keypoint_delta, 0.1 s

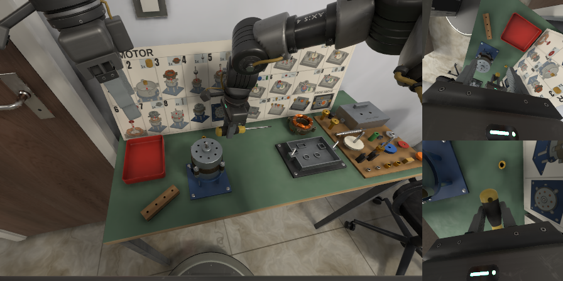R 57 436 409, -8 100 -1, -21 -1 98, 33. L -143 191 253, 14 99 0, -42 6 90, 66. Base. Head 0 50. Camera 509, 0 77 64, 100 0 0

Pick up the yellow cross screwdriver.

R506447479461495532477495469 L506494510574488498499498502 B500500500
